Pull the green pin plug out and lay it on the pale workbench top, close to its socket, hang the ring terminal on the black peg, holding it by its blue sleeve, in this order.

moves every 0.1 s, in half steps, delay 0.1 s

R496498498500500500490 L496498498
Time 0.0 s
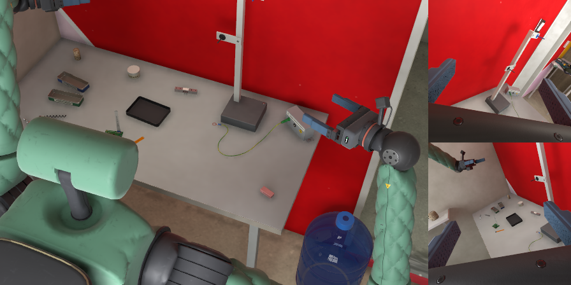C549 R557749498428507569569516570110e595855402 L403742607595507529530480407110e379653501

R495504507498504500500
R492514521494510499484
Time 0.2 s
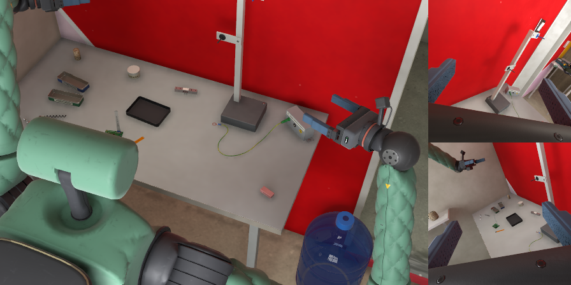C549 R557749498429507570570516570100e595856402 L403742607595507529530480407110e379653501

R489526535490516499500
R486534544488522499490
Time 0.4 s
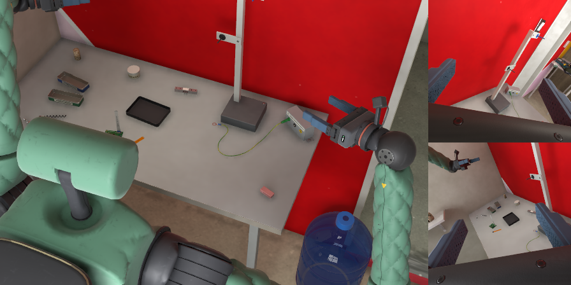C549 R557751501431509572573517567090e595855401 L403742607595507529530480407110e379653501

R483544554484528500500
R482550560482530498489
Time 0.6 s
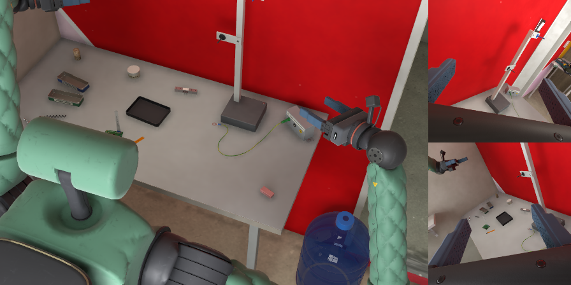C549 R555755506438513577578520559080e596854398 L403742607595507529530480407110e379653501

R482554566480532498500e519472484
R482556566480534498490
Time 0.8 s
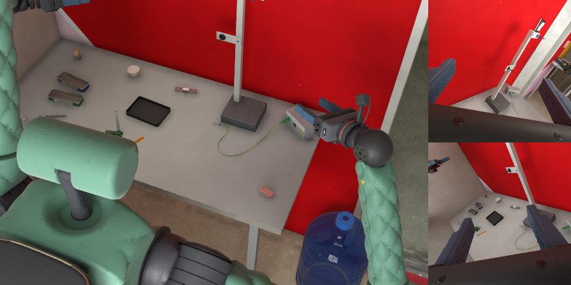C549 R554761513447519582584524549069e598851395 L403742607595507529530480407110e379653501

R482556566480534498500
R482554564482534498490
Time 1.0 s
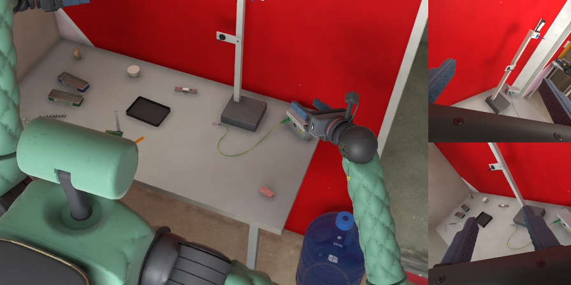C549 R552768520457526587589527536059e600848394 L403742607595507529530480407110e379653501

R482554564482534498500
R482554562480534498491
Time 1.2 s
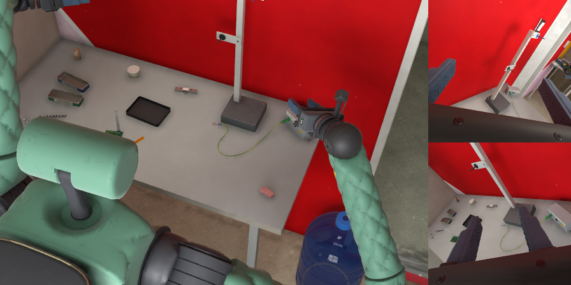C549 R550774527468532589593528524049e602844395 L403742607595507529530480407110e379653501

R482554564480534500500e496502581
R482554562480534500494e487512592
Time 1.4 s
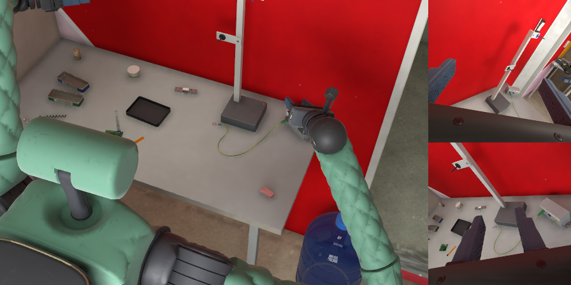C549 R549780534479539590595529510040e603843401 L403742607595507529530480407110e379653501

R482556562480534498500
R482554560480534498494
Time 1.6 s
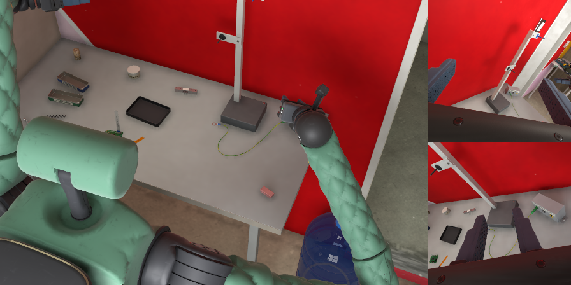C549 R547787542492547588595529493034e601844414 L403742607595507529530480407110e379653501

R482554560480534498500
R480554560480534498500
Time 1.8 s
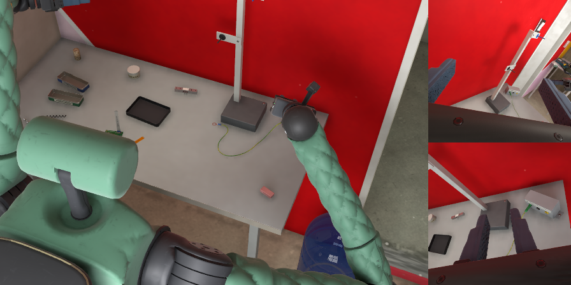C549 R546792547501551586594528483028e600845419 L403742607595507529530480407110e379653501

R482552558480532498500 L498498498
R482554558480534498500
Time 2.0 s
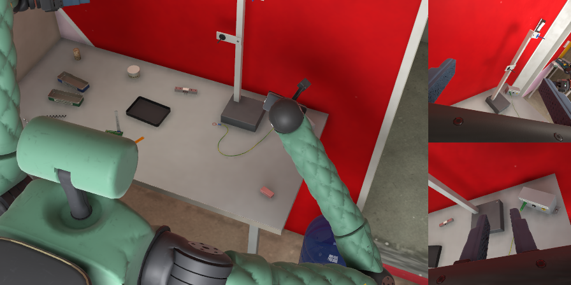C549 R544798554511557581592526470028e597846429 L403742607595507529530480407110e379653501

R482554560480534498500e469494591
R480552558480532498500e488464582
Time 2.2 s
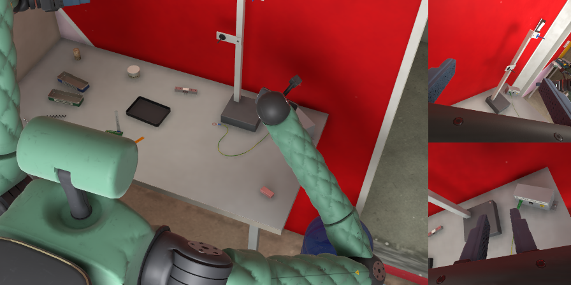C549 R542806562523564573586522454028e591846444 L403742608595507529530480407110e379653501

R483554554480532498500e501446572
R487556548480534500500e502442566
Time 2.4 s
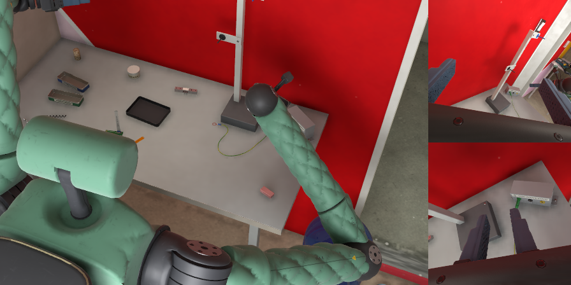C549 R540810567530568567582518445028e591844448 L403742608595507529530480407110e379653501

R494560539480534500500e502444558
R499564530482532500500e501448548
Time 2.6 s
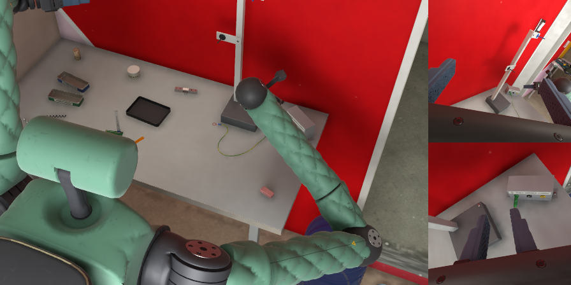C549 R539817572538573557574514434028e591837455 L403742607595507529530480407110e379653500

R506566520482530500500e502454538
R511562511484526500500e505454530
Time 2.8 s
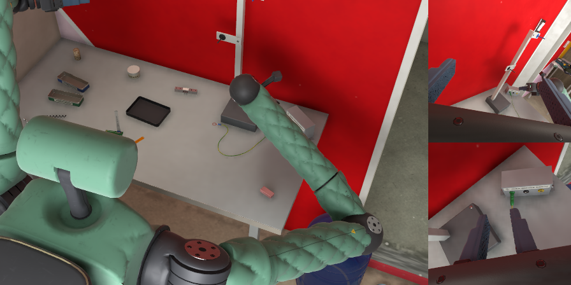C549 R539824575544576548566509425028e592831460 L403742608595507529530480407110e379653500

R512554503486522499500e504458524
R510544501488518499500e504464520
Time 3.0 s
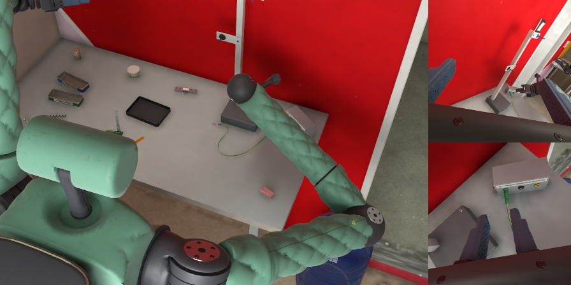C549 R541831576549578539559504419028e592826463 L403742608595507529530480407110e379653500

R506528499492512501500e501476514
hold
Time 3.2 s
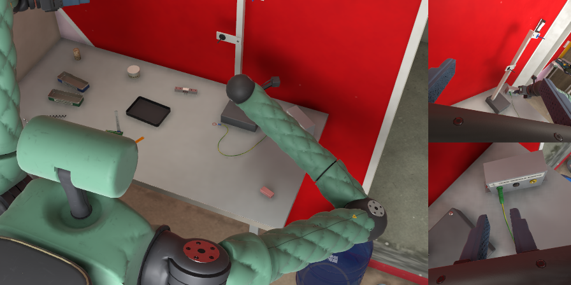C549 R542836576551579533553500415028e593822465 L403742607595507529530480407110e379653500

hold
hold
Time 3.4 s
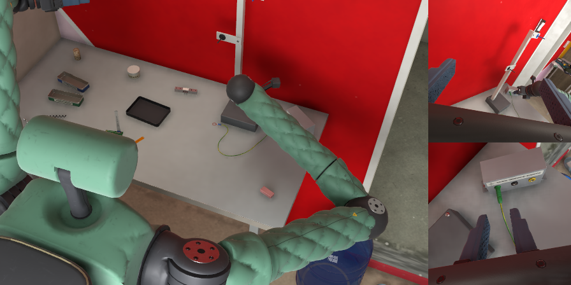C549 R542836576551580531552500415028e593820466 L403742608595507529530480407110e379653500

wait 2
R500494496
hold
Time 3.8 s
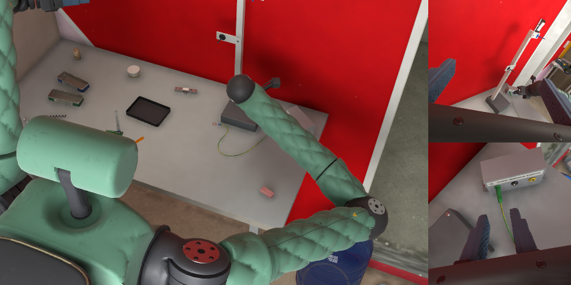C549 R542836576551580532553500415028e593821466 L403742607595507529530480407110e379653500

hold
hold
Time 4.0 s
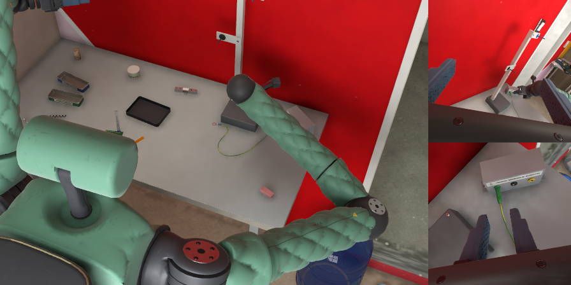C549 R542836576551580532553500415028e594820465 L403742607595507529530480407110e379653500

R506508503500500500497e502486504
R517520510500502500495e512468501
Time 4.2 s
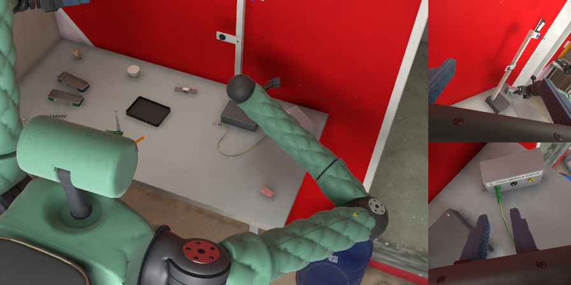C549 R542836576551580532553500415028e594820465 L403742607595507529530480407110e379653500

R530530517e518454498
R532536519e516454498
